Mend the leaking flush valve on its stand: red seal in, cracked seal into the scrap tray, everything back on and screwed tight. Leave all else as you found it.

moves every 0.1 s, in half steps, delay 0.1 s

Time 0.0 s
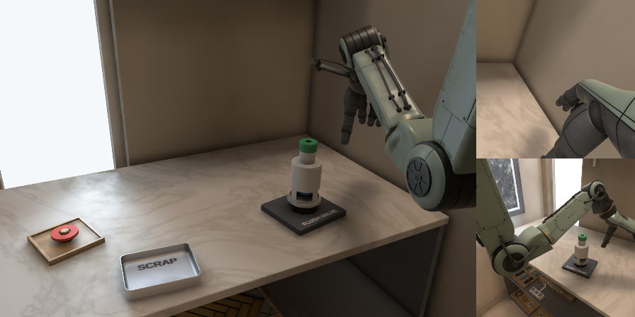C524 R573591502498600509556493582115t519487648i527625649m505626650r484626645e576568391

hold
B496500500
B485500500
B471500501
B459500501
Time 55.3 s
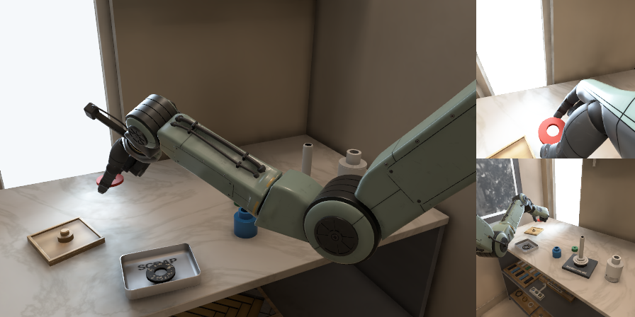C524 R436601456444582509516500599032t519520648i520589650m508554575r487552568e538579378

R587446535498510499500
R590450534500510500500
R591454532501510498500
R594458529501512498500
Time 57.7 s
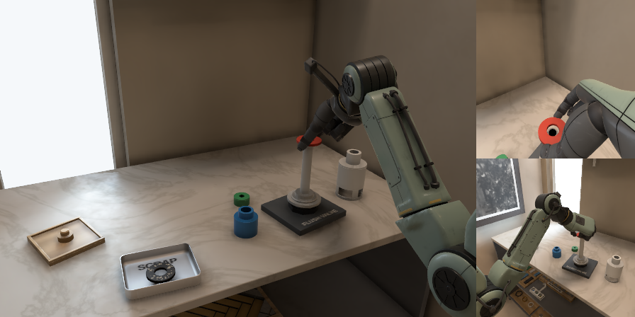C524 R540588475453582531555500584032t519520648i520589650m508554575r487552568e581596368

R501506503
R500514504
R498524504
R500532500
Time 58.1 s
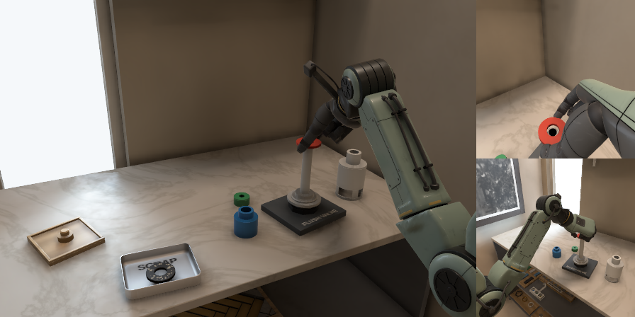C524 R540590476453583531555500584032t519520648i520589650m508554575r487552568e581597368

R501550498
R500570500
R500578500t502514498
R500578500502502501500
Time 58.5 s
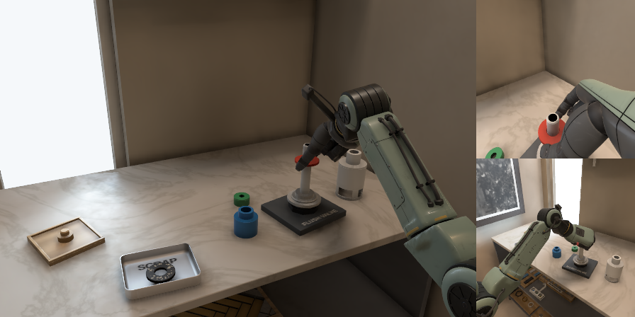C524 R540602476453583531555500584032t519520648i520589650m508554575r487552568e584598362

R500572500
R500562500
R500546500
R500528500
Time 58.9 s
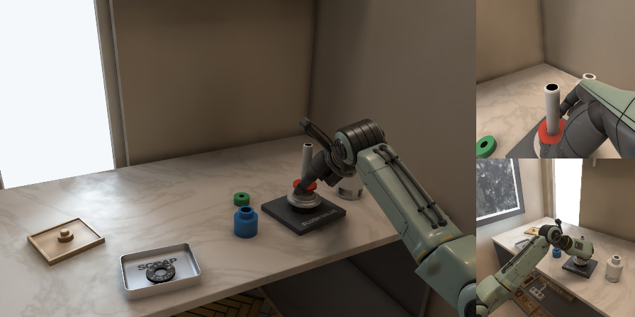C524 R540617476453582531555500583032t520520648i520589650m508554575r487552568e587599356

R500514500
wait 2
R500500500t501508499i501492499
R500498500t500501500i500499500
Rt500499500i500501500
hold
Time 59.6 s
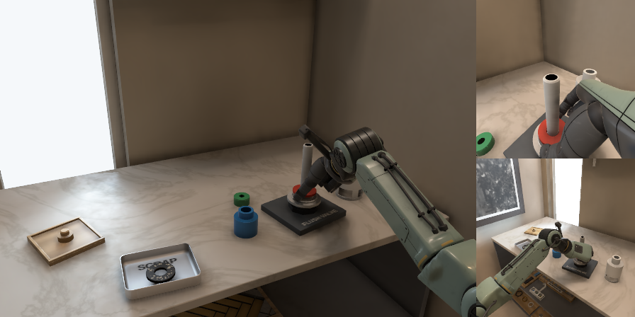C524 R540620476453582532555500583034t520519648i520590650m508554575r487552568e587599355

Rt500499500i500501500
Rt500499500
Rt500496500i500504500
R502498501t500493500i500508500m500499506r500498505
R509486495t500491500i500511500m500498509r500497507
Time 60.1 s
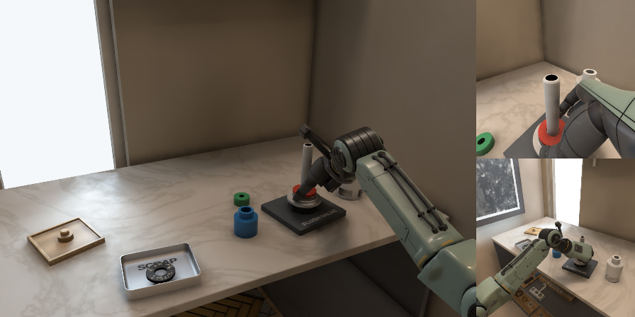C524 R540620476453582532555500583037t519517648i519593650m508554575r487552568e587599355

R516474489t500490500i500511500m500499510r500497508
R523458484t500489500i500511500m500500507r500499506
R528450482t500491500i500508500m500501505r500500505
R524456485t500495500i500505500
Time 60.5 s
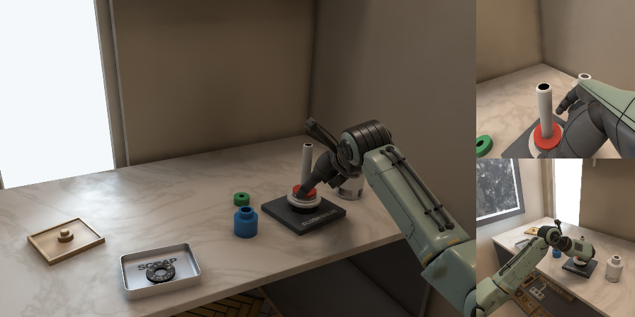C524 R543614474453582532555500583055t519505649i519607650m508552586r487548577e588599354

R516470489
R507484494m500500501
hold
hold
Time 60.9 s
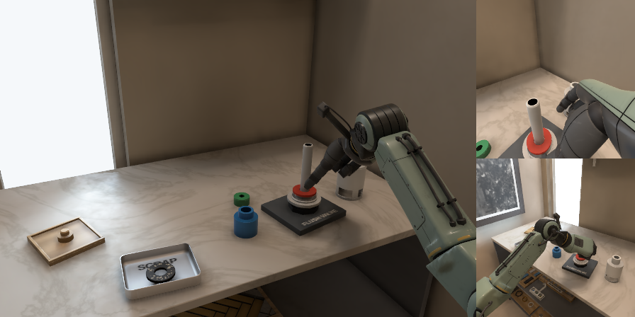C524 R547607471453582532555500583063t519500649i519612650m508553589r487548579e588599353

hold
Ri501501500m500500501
Rt500497500i503504500m499501513
Rt500492500i507509500m498512537
Rt500489499i507508500m499546554
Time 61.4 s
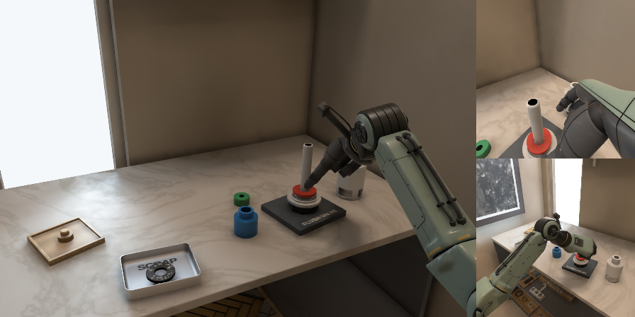C524 R547607471453582532555500583066t519498649i521614650m507552599r487548579e588599353

Rt500491499i508509499m501562544
Rm502551519
Rm502532503
hold
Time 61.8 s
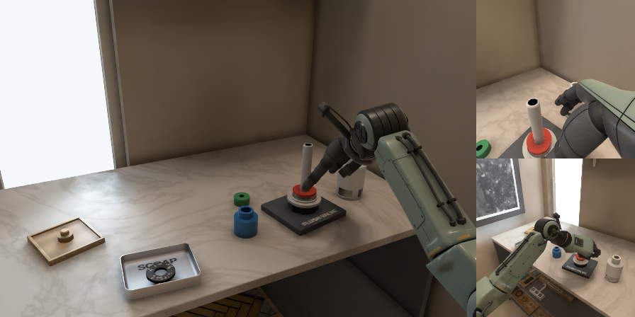C524 R547607471453582532555500583114t519487648i531625649m508615650r487548579e588599353

hold
R496504474498498499500t500503501i500494501m500494500
R490510443498496499500t500506501i500493501m500490500
R479516420499494497500t500509501i500494500m500490500
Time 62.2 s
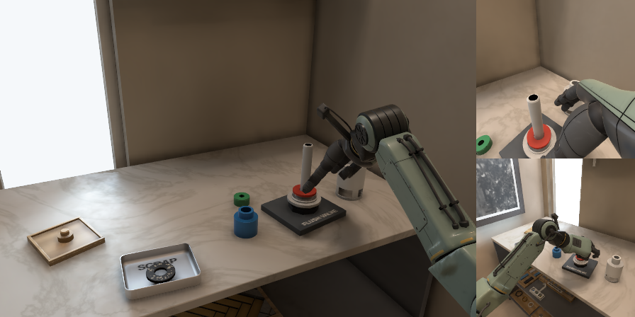C524 R547608467453583530555500584113t519489648i531621650m508621650r487548580e589599351

R463520411499492497500t500506500i500496500m500497500
R440524423499492497500t500504500i500495500m500498500
R420528443497490497500i500498501m500498500
R406528476495490498500t500506501i500497501m500495500r500500498
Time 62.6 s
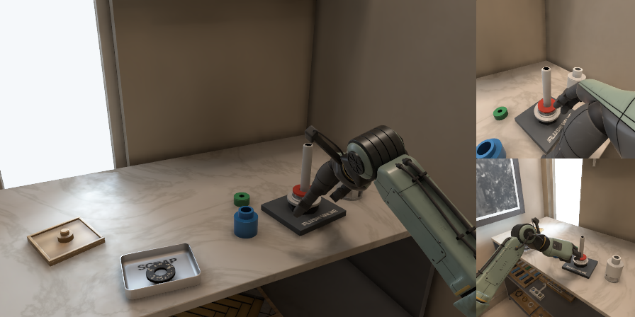C524 R536612449453584528550499586098t519497649i531615650m508614650r487548580e595599339

R400524504496492498500t500501500i500501500m500500499r500500501
R413516518496492498500t500505501i500498500m500499500r500500499
R438512521t500498499i500502499m500502500r500500501
R470504513
